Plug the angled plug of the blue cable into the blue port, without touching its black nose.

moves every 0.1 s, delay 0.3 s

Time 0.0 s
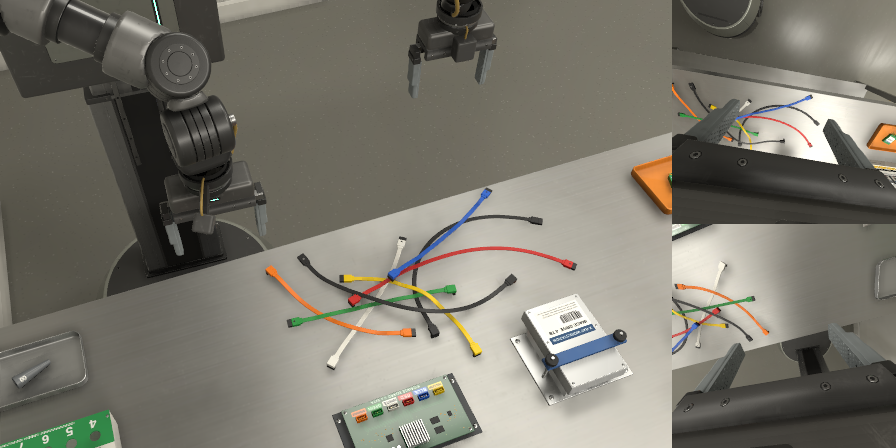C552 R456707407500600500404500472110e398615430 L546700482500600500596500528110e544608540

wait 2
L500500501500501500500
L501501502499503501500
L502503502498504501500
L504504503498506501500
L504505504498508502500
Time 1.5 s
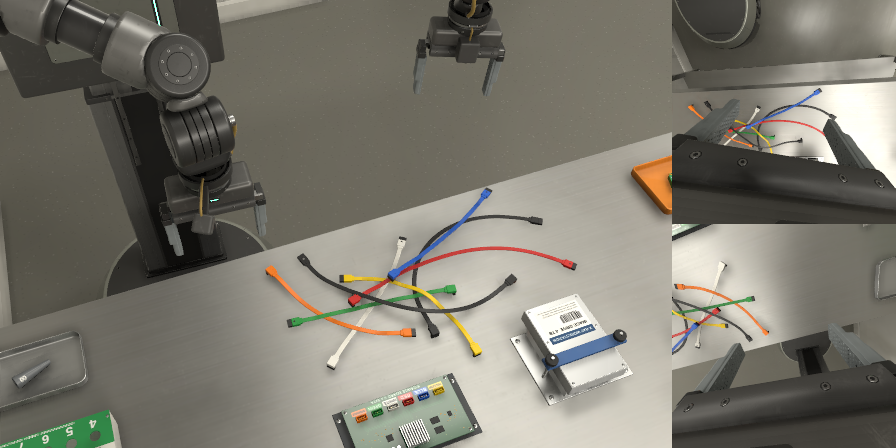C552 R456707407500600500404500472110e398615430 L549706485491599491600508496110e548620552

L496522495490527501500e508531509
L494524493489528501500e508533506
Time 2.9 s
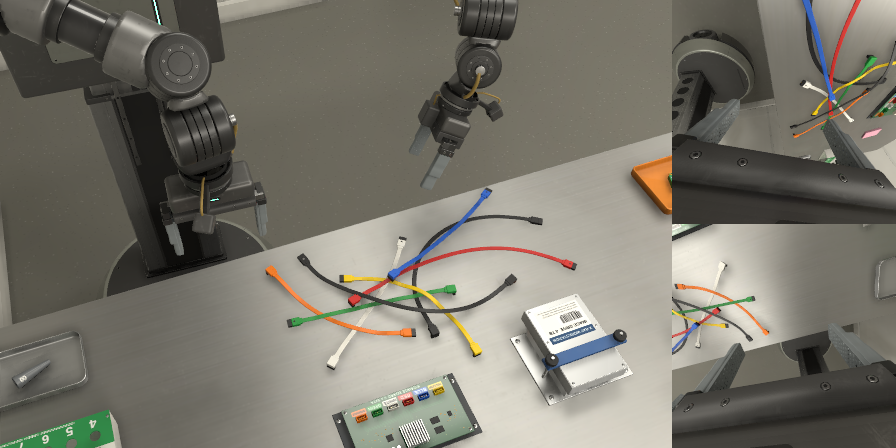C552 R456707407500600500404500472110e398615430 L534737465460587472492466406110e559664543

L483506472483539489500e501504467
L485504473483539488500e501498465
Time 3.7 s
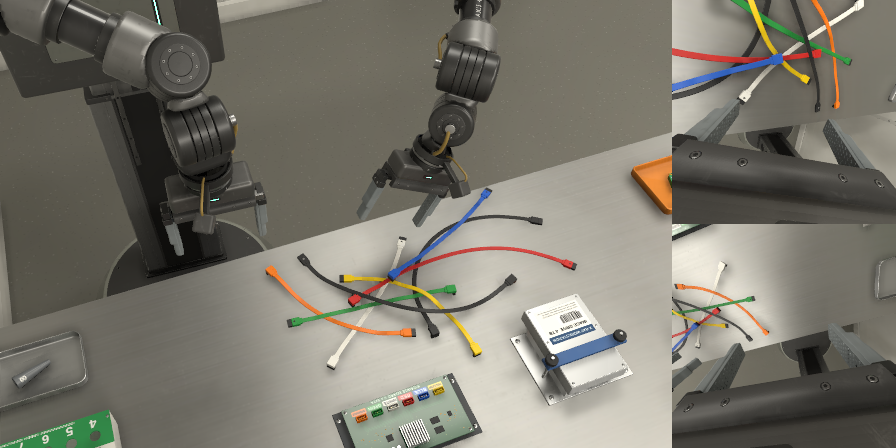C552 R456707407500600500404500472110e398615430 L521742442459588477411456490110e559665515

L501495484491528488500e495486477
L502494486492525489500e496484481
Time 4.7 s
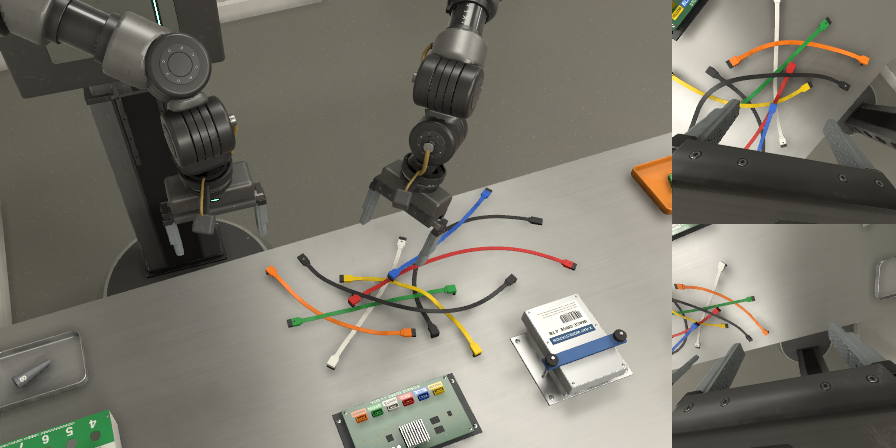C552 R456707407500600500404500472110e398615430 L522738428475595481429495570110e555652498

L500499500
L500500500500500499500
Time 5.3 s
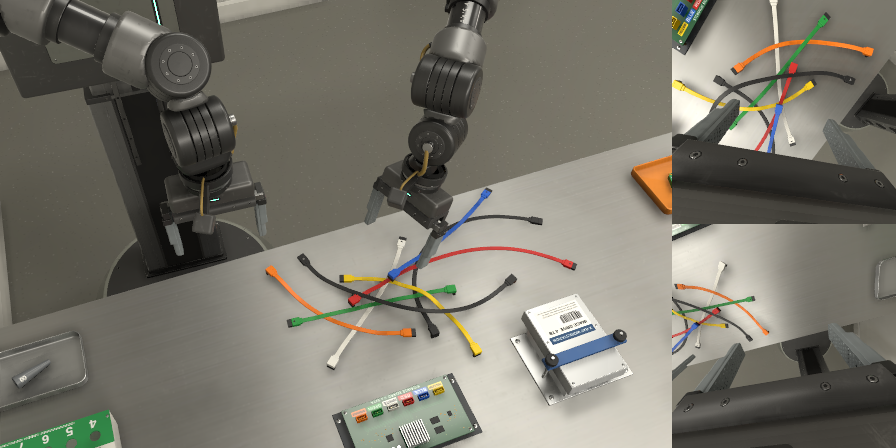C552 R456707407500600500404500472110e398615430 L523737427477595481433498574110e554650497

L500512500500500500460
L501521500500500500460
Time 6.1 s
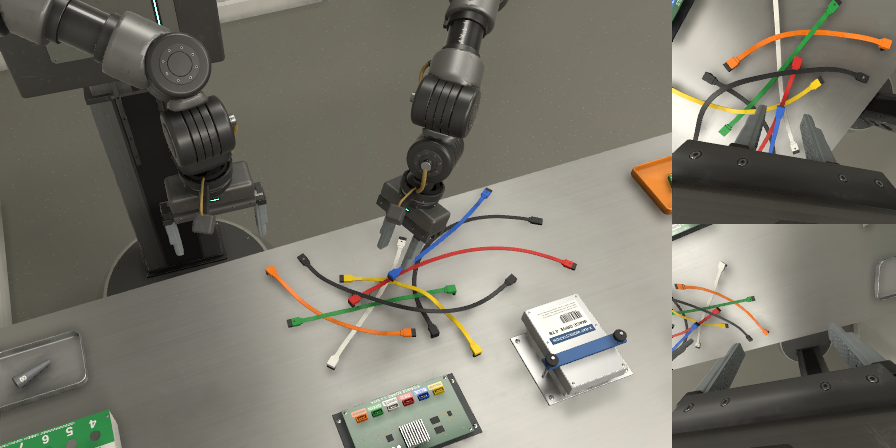C552 R456707407500600500404500472110e398615430 L523748427476595481433498574031e554657495

hold
hold
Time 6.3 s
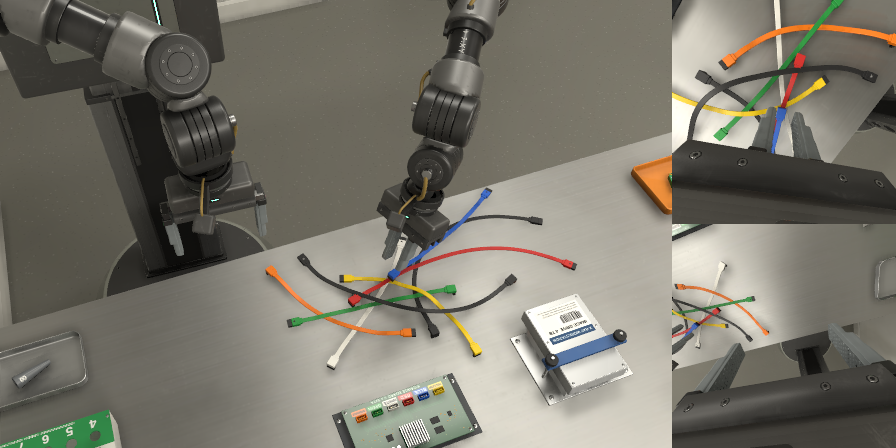C552 R456707407500600500404500472110e398615430 L523751427476595481433498574022e554658495

hold
L500505501
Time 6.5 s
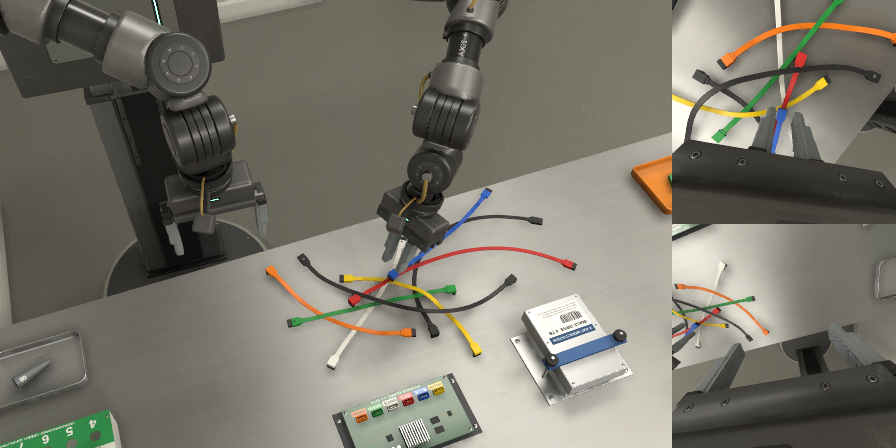C552 R456707407500600500404500472110e398615430 L523752427476595481433498574022e554659495

L500510501
L499513500
L499513500
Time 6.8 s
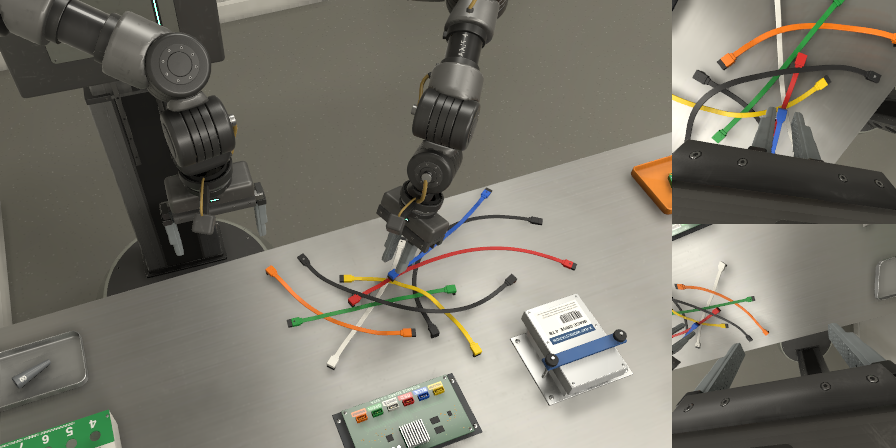C552 R456707407500600500404500472110e398615430 L523752427476595481433498574022e554659495

L500511500
L500509501
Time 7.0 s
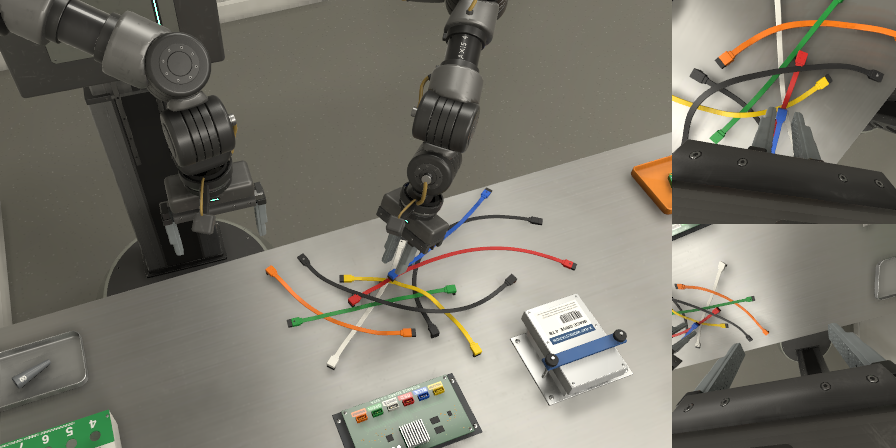C552 R456707407500600500404500472110e398615430 L523755427476595481433498574022e554660494

L500506500
L500503500
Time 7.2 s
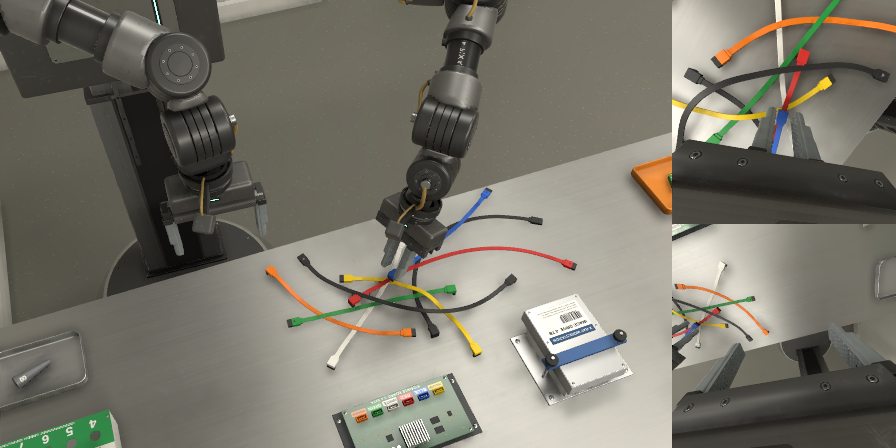C552 R456707407500600500404500472110e398615430 L523757427476595481433498574022e554662493

L500501500
hold
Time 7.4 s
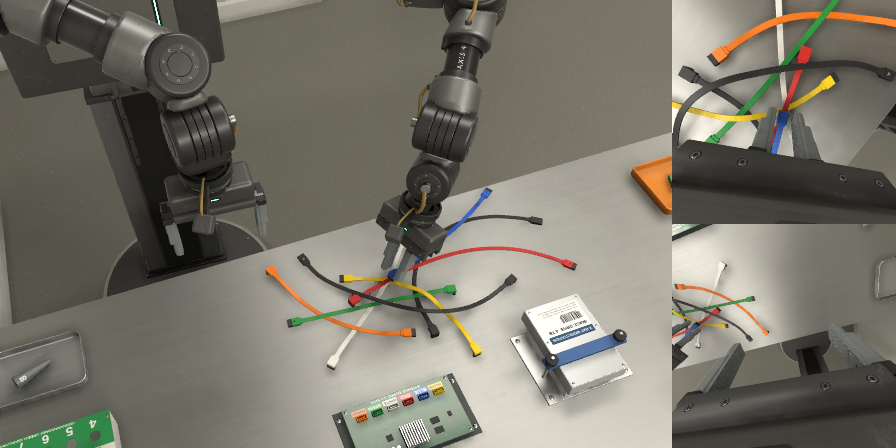C552 R456707407500600500404500472110e398615430 L523759427476595481433498574022e554662493

L500500500500500500478
hold
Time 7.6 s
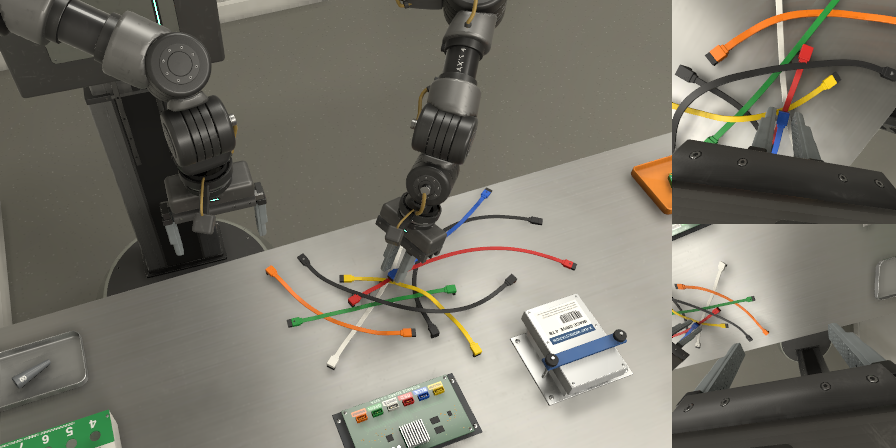C552 R456707407500600500404500472110e398615430 L523760427476595481433498574022e554663493

hold
hold
hold
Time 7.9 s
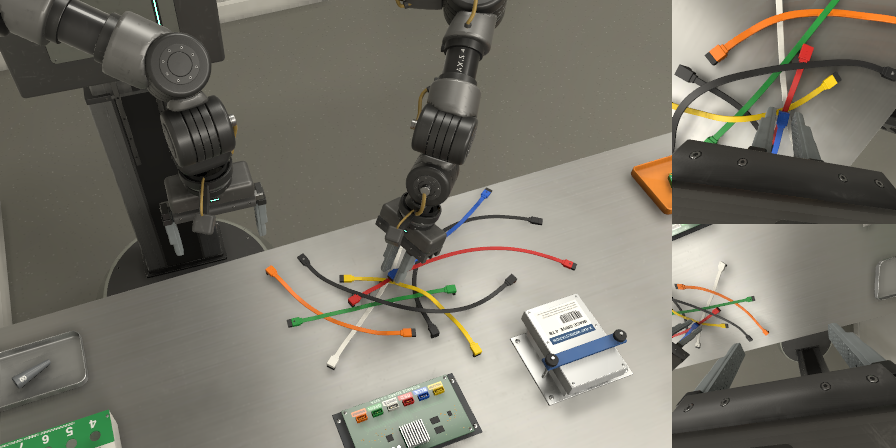C552 R456707407500600500404500472110e398615430 L523760427476595481433498574022e554663493

hold
hold
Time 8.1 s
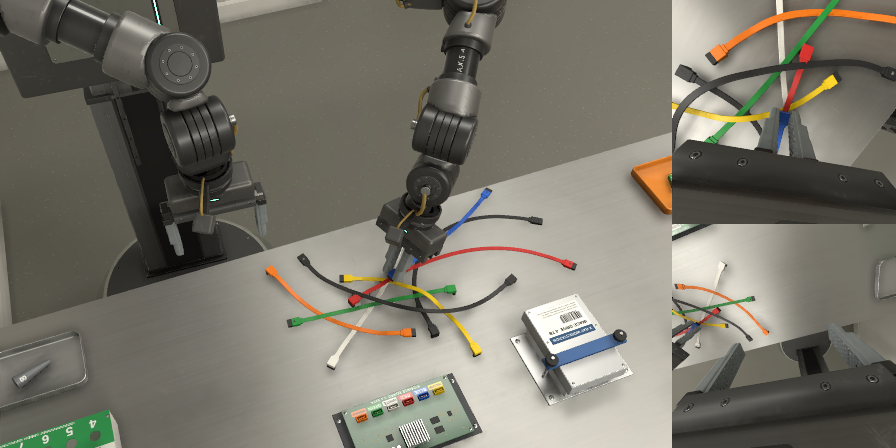C552 R456707407500600500404500472110e398615430 L523760427476595481433498574013e554663493

hold
L500493501
L501485502
L504472504
L507462507e505478515
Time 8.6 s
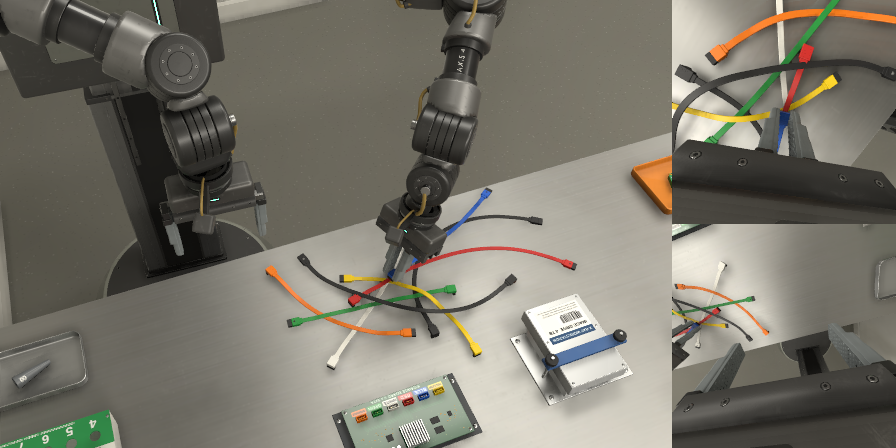C552 R456707407500600500404500472110e398615430 L523760427476595481433498574013e554662493

L511449510
L514441514
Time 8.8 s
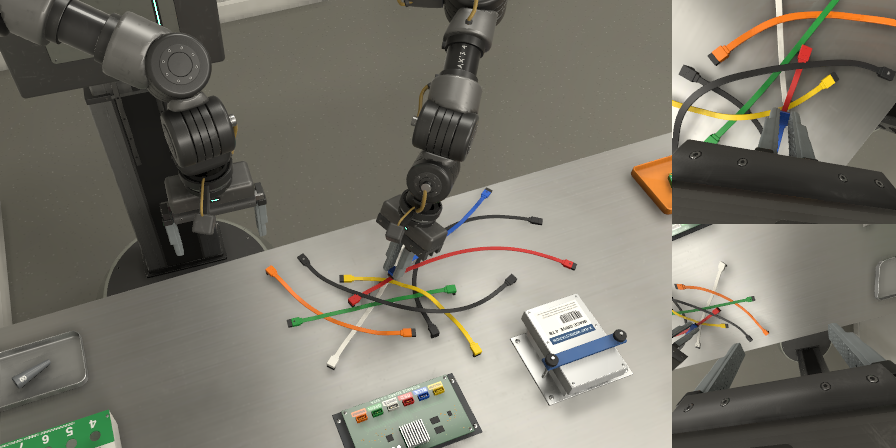C552 R456707407500600500404500472110e398615430 L524756428476595480433498574013e555660495

L516435516501499500500
L517434516502496500500
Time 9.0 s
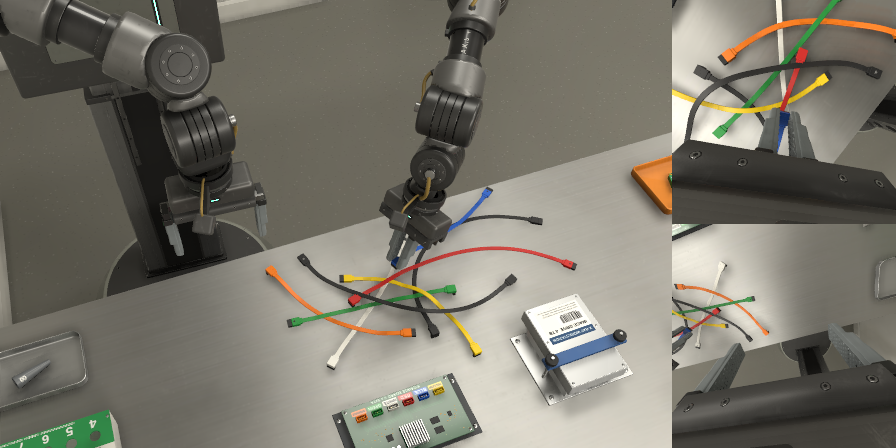C552 R456707407500600500404500472110e398615430 L526747429476595480433498574013e556654500

L517433510503489499500
L513437501505481499500e495466504
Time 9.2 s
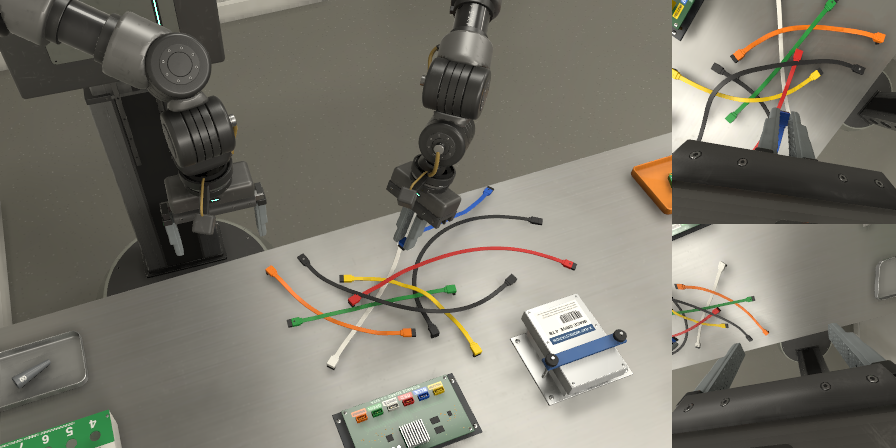C552 R456707407500600500404500472110e398615430 L529735432476595480433499574013e557649506

L505449481506475498500e488462481
L496462460506472498500e480460460
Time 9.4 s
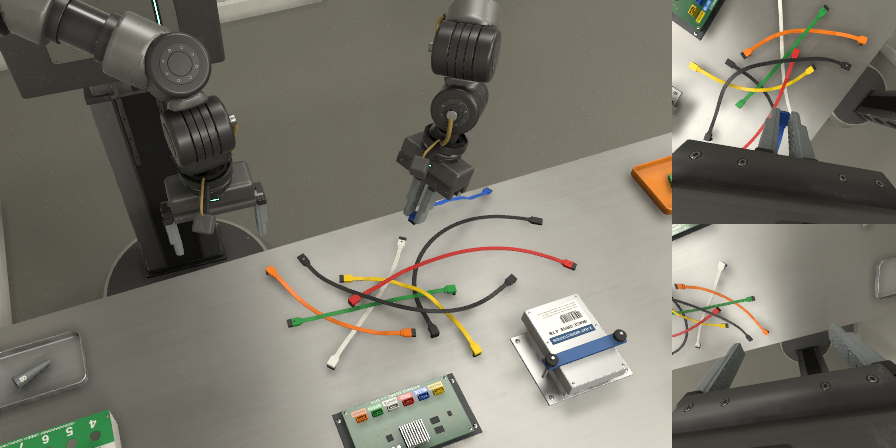C552 R456707407500600500404500472110e398615430 L532721436477595480430498571013e557645510

L488479445505470498500e473466444
L484492439504470498500e470478440
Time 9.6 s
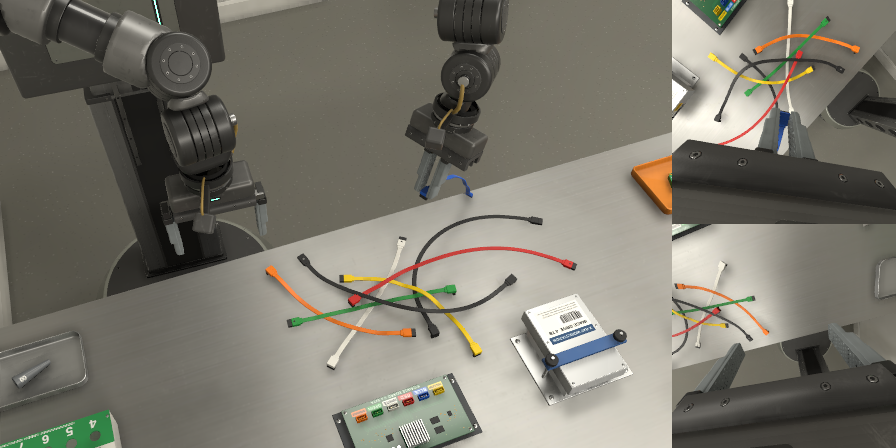C552 R457707407500600500404500472110e398615430 L535709435480596480420496560013e555637508

L483502437502470497500e467491437
L485509439501470497500e465500439
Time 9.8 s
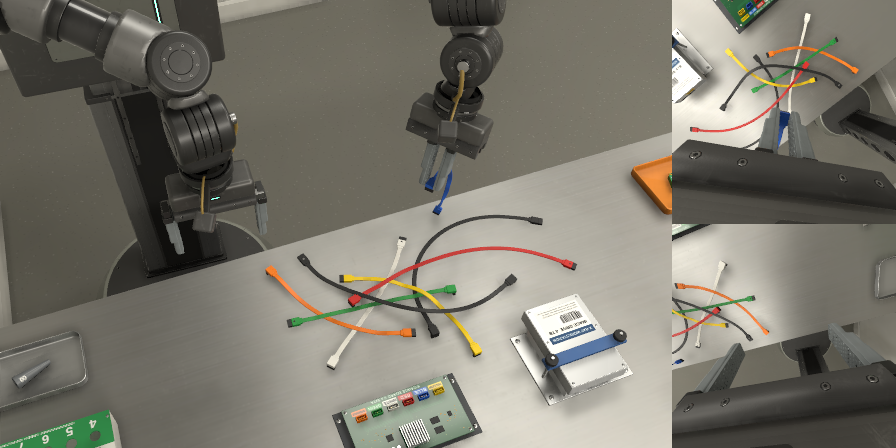C552 R456707408500600500404500472110e398615430 L534702426486597480410495542013e550630497

L488519442500470498500
L493531446499471498500
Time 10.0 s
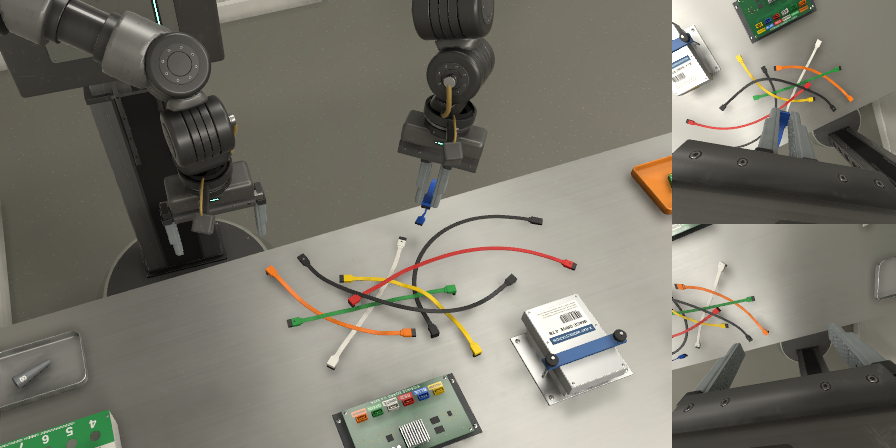C552 R456707407500600500404500472110e398615430 L530701413491598481403496522013e543627484

L500545454499475498500
L506555461499479498500
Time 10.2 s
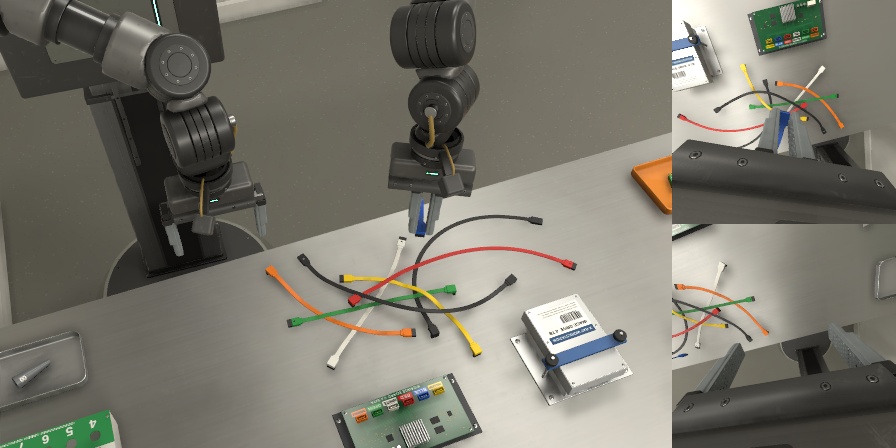C552 R456707407500600500404500472110e398615430 L527703401497598481400497501013e536628472

L509562468499487499500
L510563472498494499500
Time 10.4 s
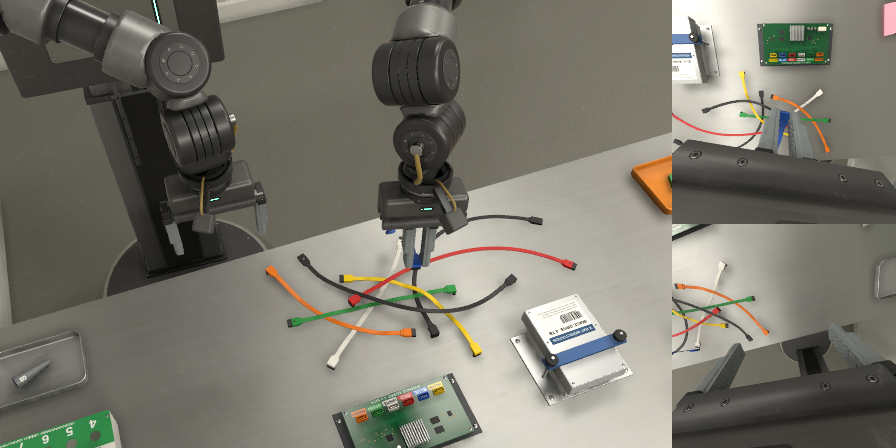C552 R456707407500600500404500472110e398615430 L526710391502598481402499482013e529634463

L510558476
L508551480
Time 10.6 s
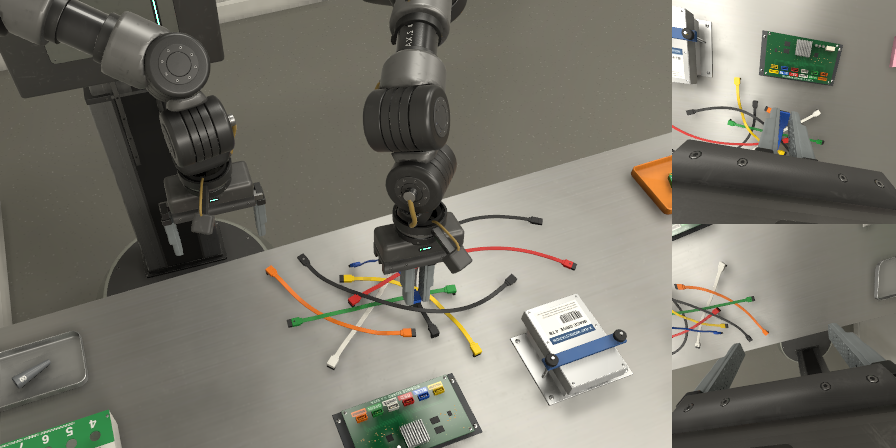C552 R456707407500600500404500472110e398615430 L527721383506598481405499468013e524643455

L506541485
L505534489
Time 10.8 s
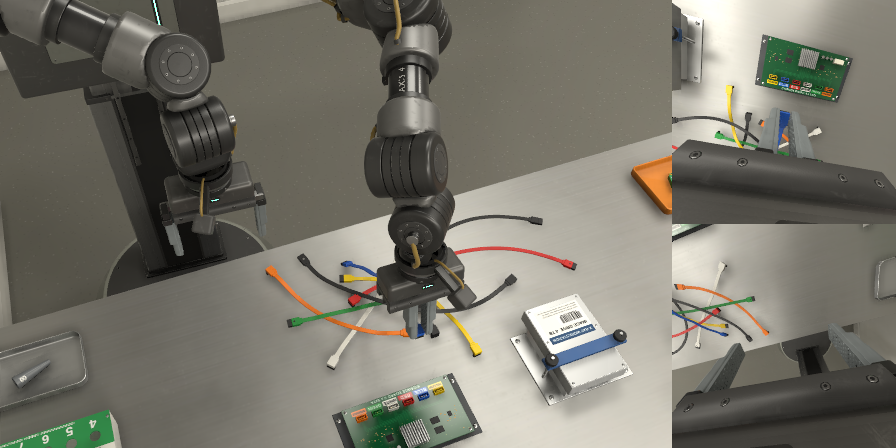C552 R456707407500600500404500472110e398615430 L529734378506598481406499466013e519652450

L504523493
L502516496
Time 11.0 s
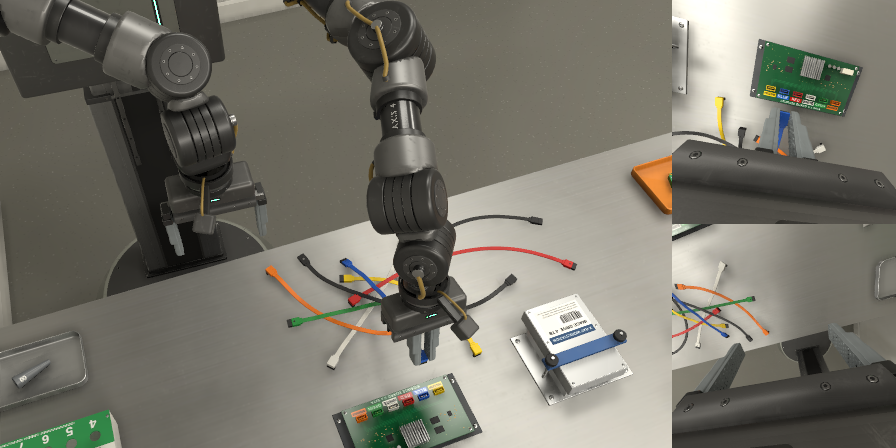C552 R456707407500600500404500472110e398615430 L531743374506598480406499466013e514660446

L501508499
hold
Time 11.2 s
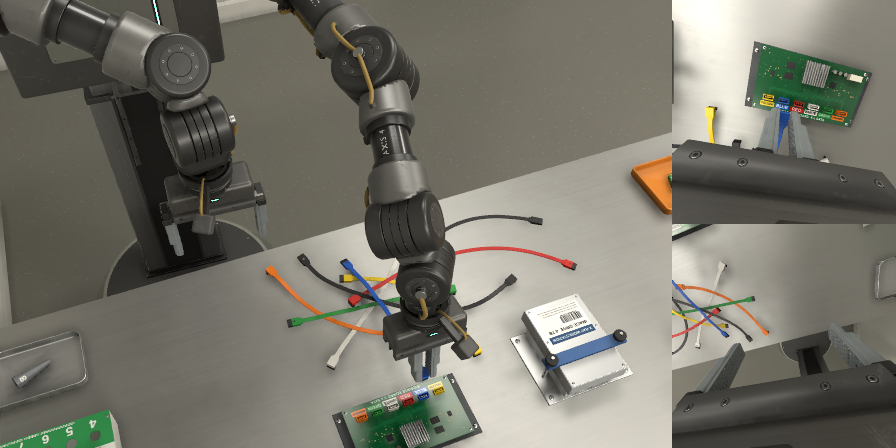C552 R456707407500600500404500472110e398615430 L532749372506598480406499466013e509665444

hold
hold
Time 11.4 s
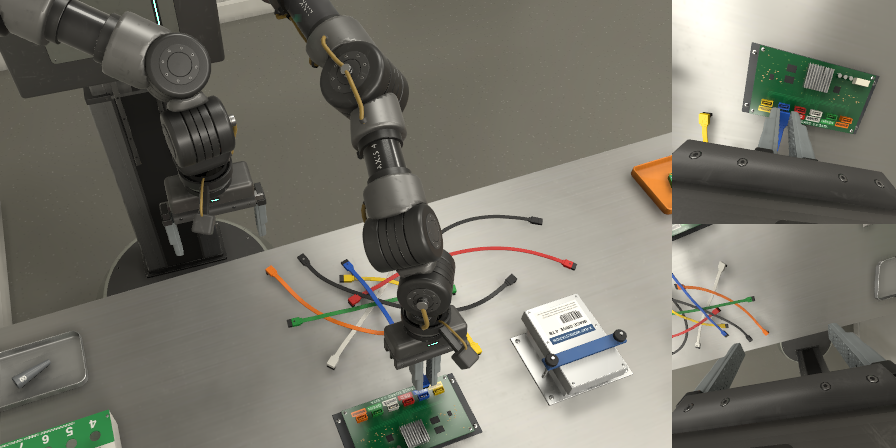C552 R456707407500600500404500472110e398615430 L532752371507598480406499466013e508667443

L500503499
L499506498
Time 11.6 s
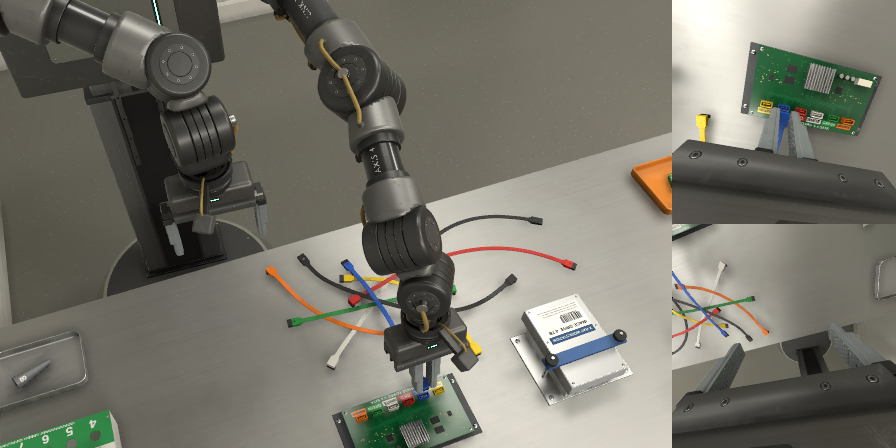C552 R456707407500600500404500472110e398615430 L532753371507598480406499466013e508667443

L499507498
L500506499
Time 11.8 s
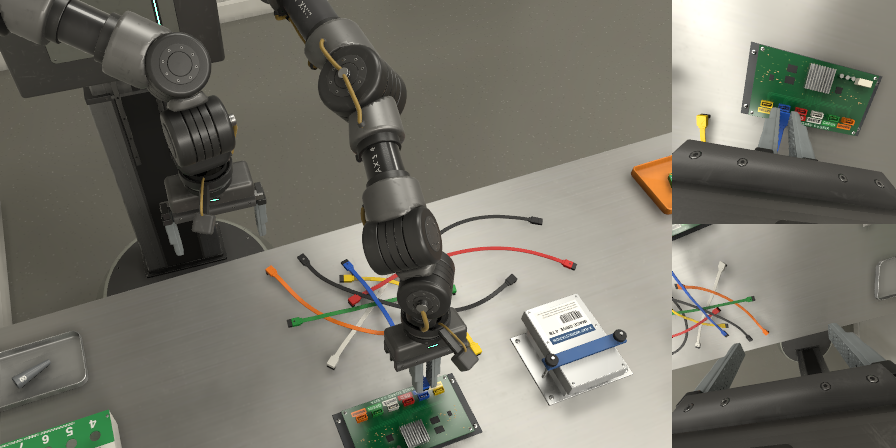C552 R456707407500600500404500472110e398615430 L532753371507598480406499466013e507668443

L500505500
L500504500
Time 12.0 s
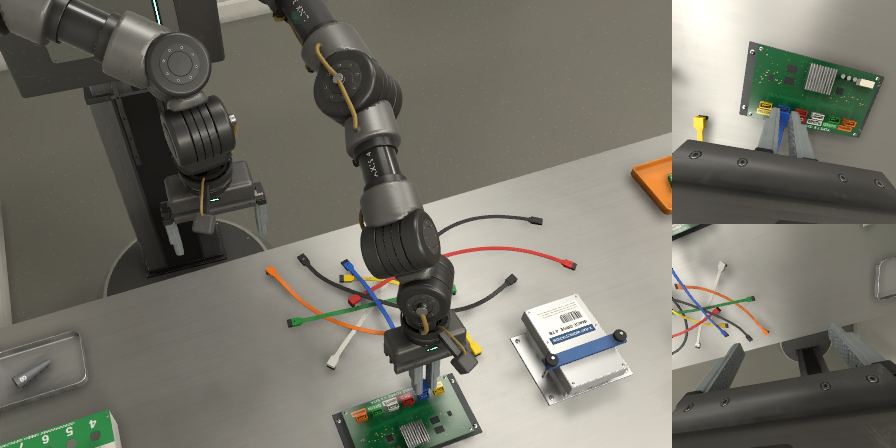C552 R456707407500600500404500472110e398615430 L532754371507598480406499466013e506669442

L500502500
L499503501
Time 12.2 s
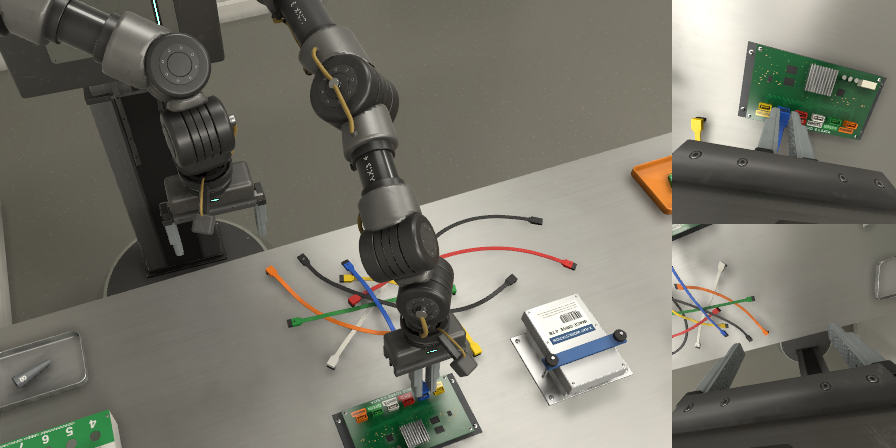C552 R456707407500600500404500472110e398615430 L532756370507598480406500466013e505671442

L499504501
L499504501
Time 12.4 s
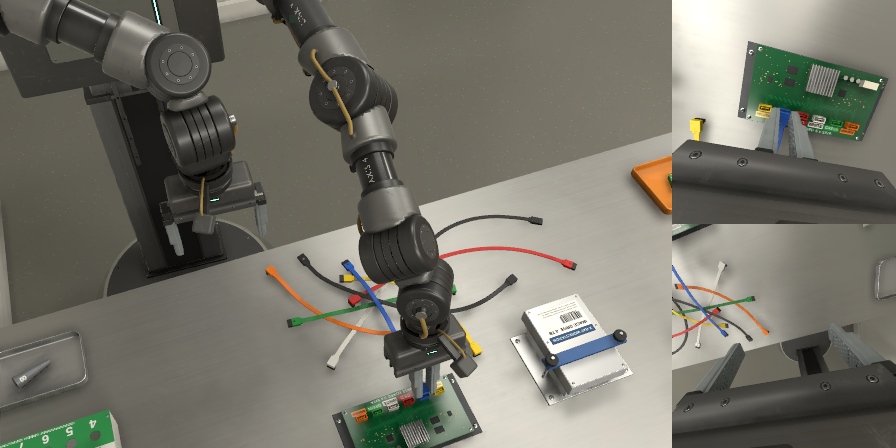C552 R456707407500600500404500472110e398615430 L532756370507598479406499466013e505671442

hold
hold
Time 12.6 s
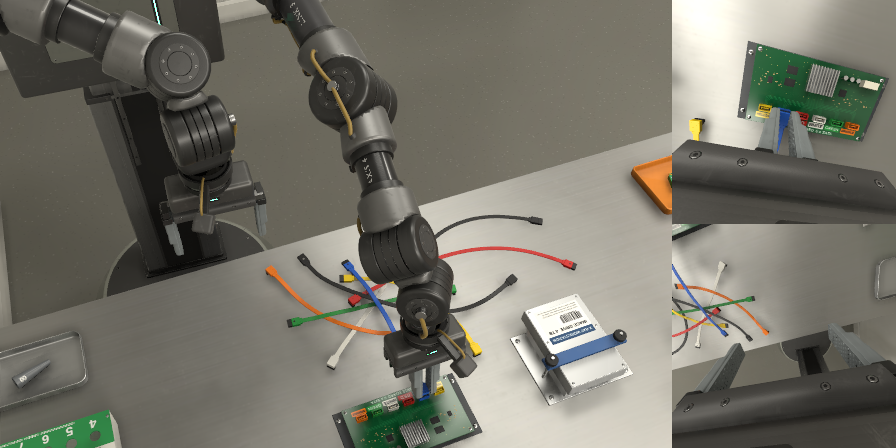C552 R456707407500600500404500472110e398615430 L532756370507598479406500466013e505671442

L499506501
L499509501
L499511501
L499512501
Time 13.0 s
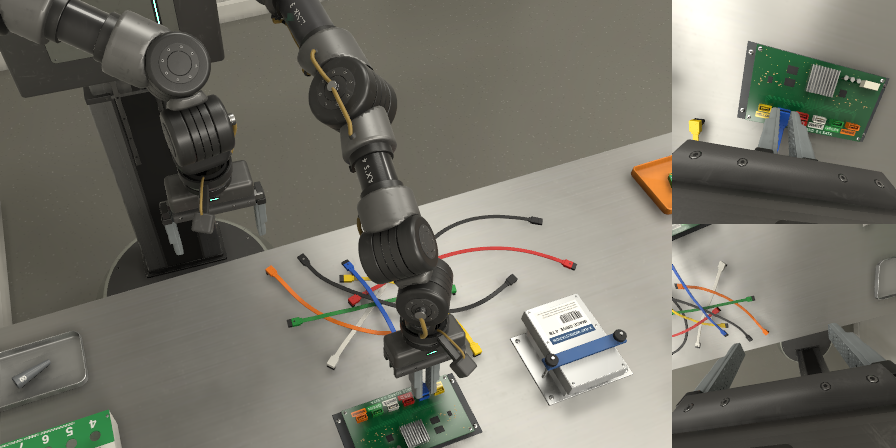C552 R456707407500600500404500472110e398615430 L532756370507598479406500466013e505671442

L499512501
L499512501
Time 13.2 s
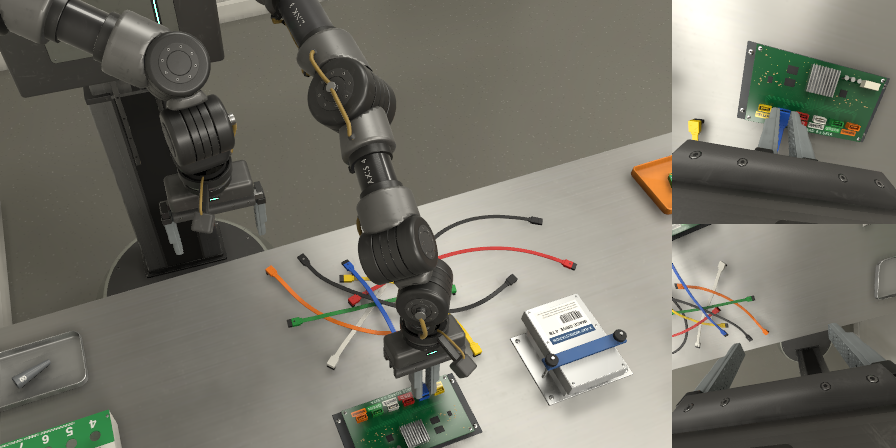C552 R456707408500600500404500472110e398615430 L532757370507597479406500466013e504672442

L499511501
hold
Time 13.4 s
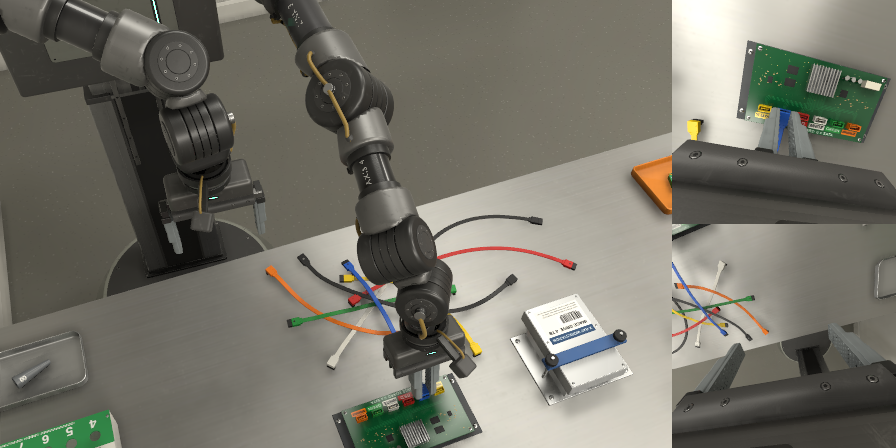C552 R456707408500600500404500472110e398615430 L532758370507597479406500466013e504673442

hold
hold
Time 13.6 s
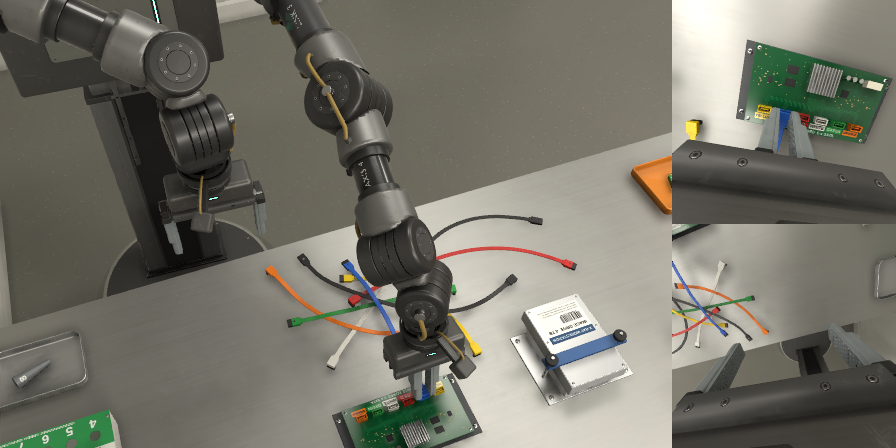C552 R456707408500600500404500472110e398615430 L532758370507597479406500466013e503673442

L499506501
L499502501
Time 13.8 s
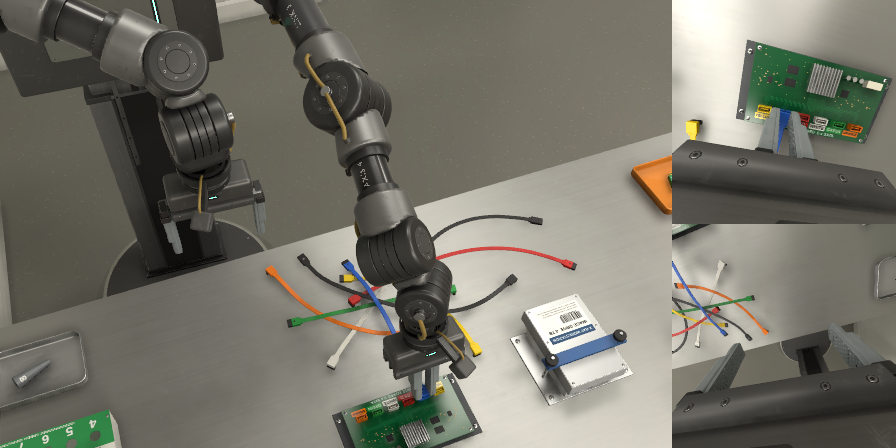C552 R456707408500600500404500472110e398615430 L532758370507597479406500466013e503673442

L499500501
L499498501
hold
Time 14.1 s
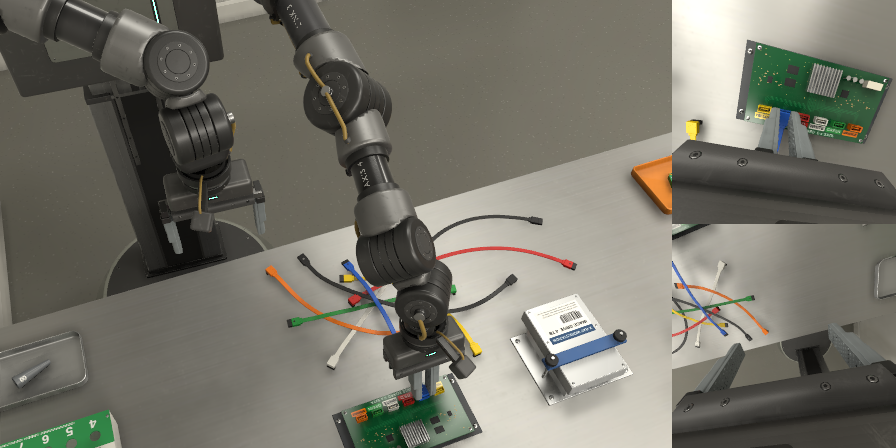C552 R456707407500600500404500472110e398615430 L532758370507598479406500466013e504673442

hold
hold
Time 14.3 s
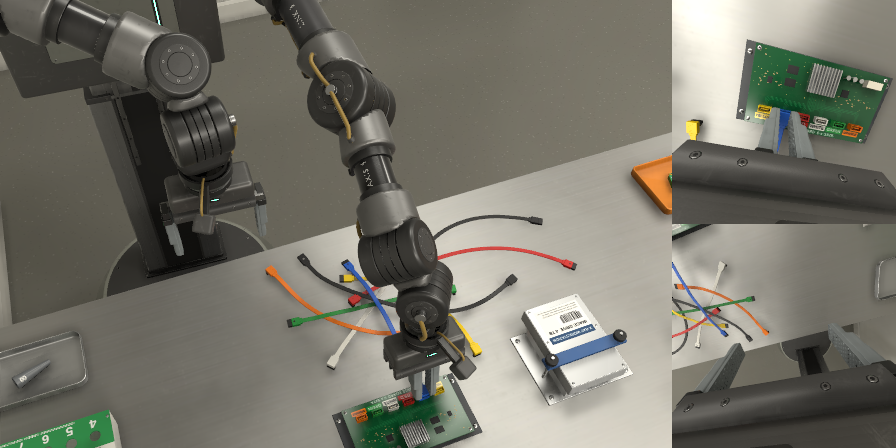C552 R457707407500600500404500472110e398615430 L532758370507598480406500466013e504672442

L499498501501500500511
hold
hold
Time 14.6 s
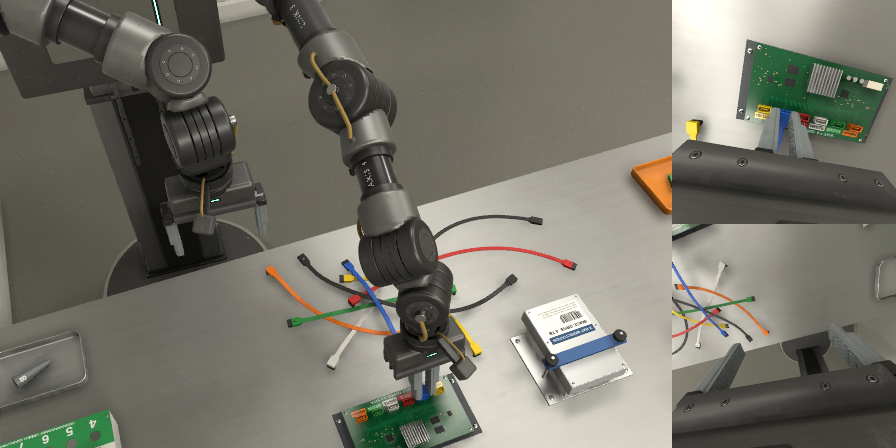C552 R456707407500600500404500472110e398615430 L532758370507598480406500466013e504672442

hold
L500498500
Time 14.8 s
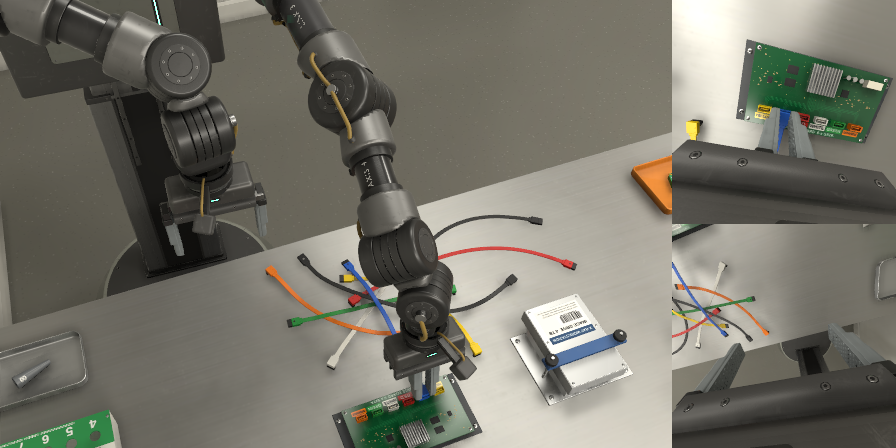C552 R457707407500600500404500472110e398615430 L532757370507598480406500466024e503672441

L500494500
L500485500
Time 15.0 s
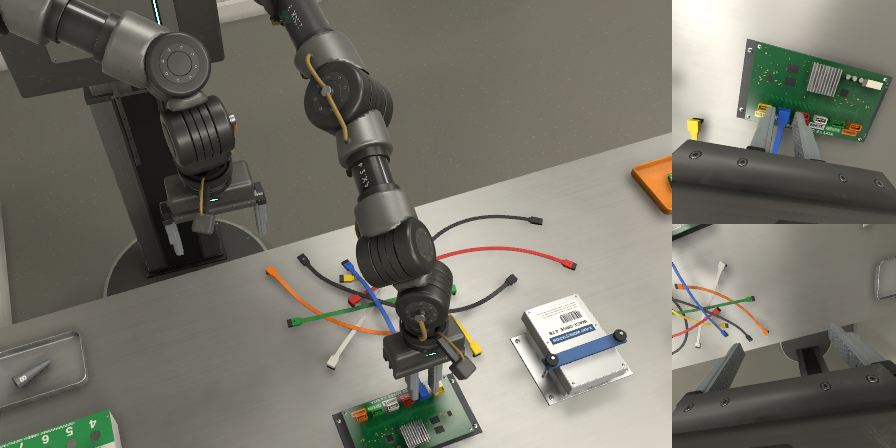C552 R456707407500600500404500472110e398615430 L532757371507598480406500466024e503672441

L499476500
L500469500
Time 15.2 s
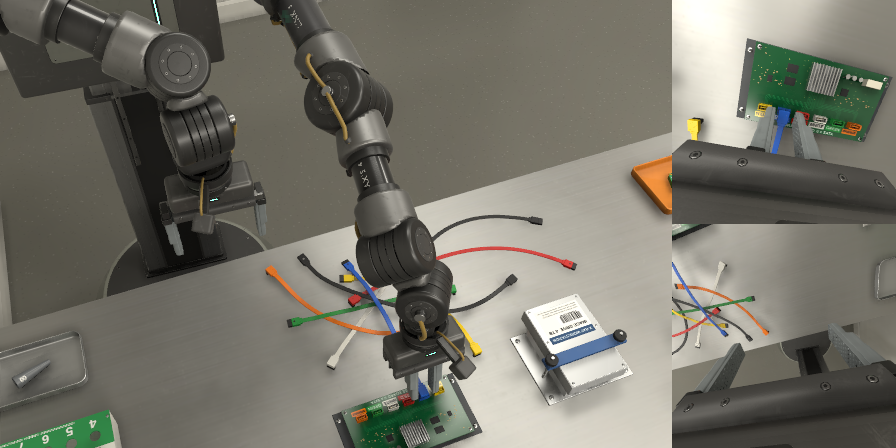C552 R456707407500600500404500472110e398615430 L532757371507598480406500466024e504672442

L500466500
L500467500
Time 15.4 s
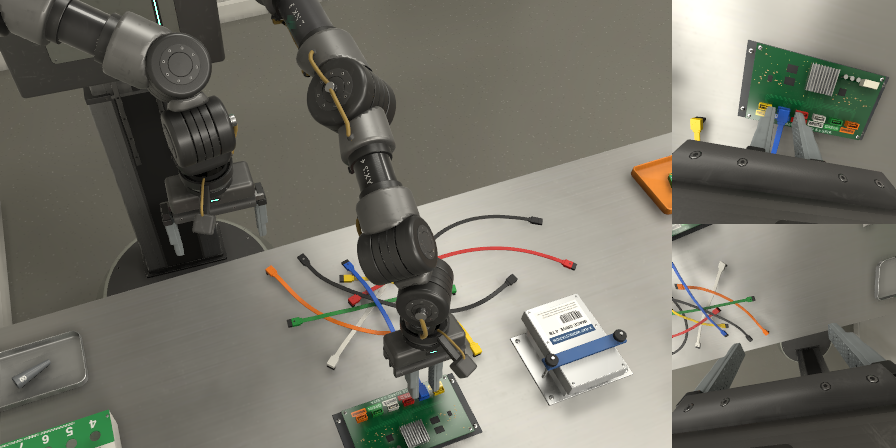C552 R456707407500600500404500472110e398615430 L532753370507598480406500466024e506668442

L500472501
L499480501
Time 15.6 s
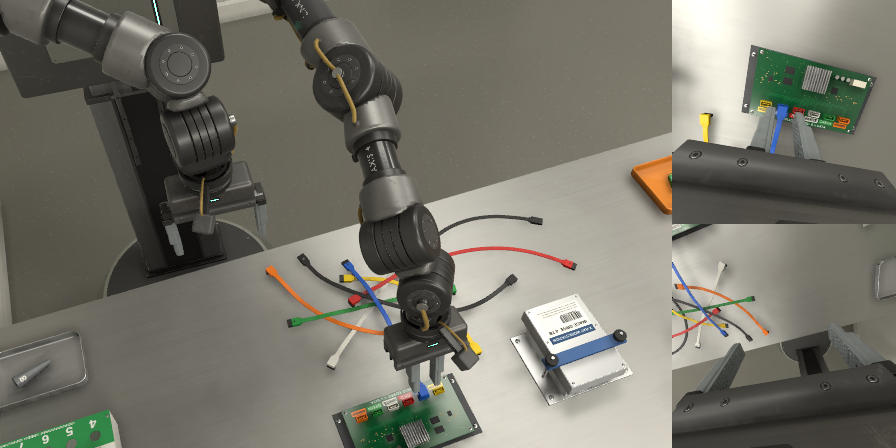C552 R456707407500600500404500472110e398615430 L532747371507598480406500466024e507662443

L499487501
L500492500
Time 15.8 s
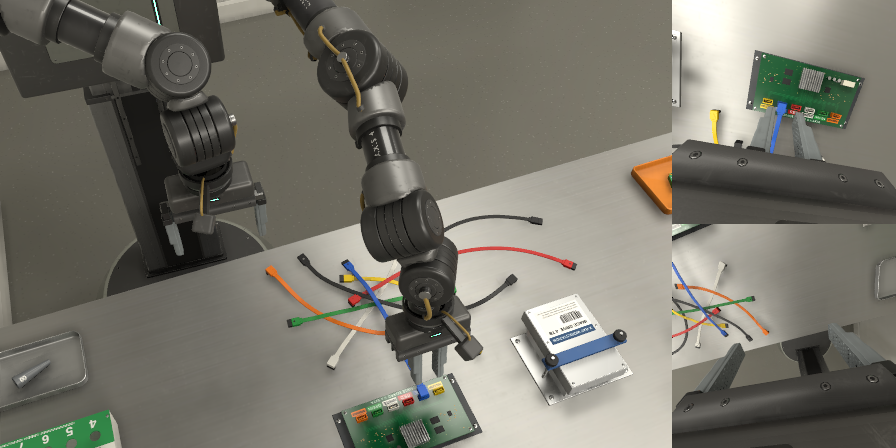C552 R456707407500600500404500472110e398615430 L532740370507598480406500466024e509658443

hold
hold
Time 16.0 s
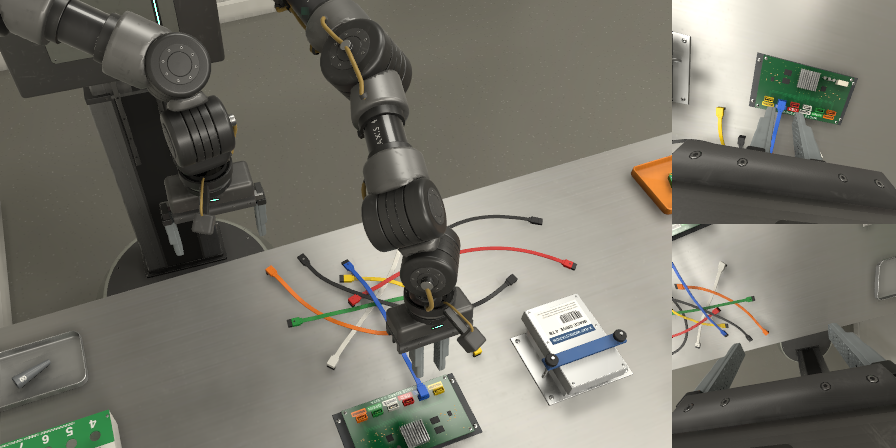C552 R456707407500600500404500472110e398615430 L532736371507598480406500466024e509656443

hold
hold
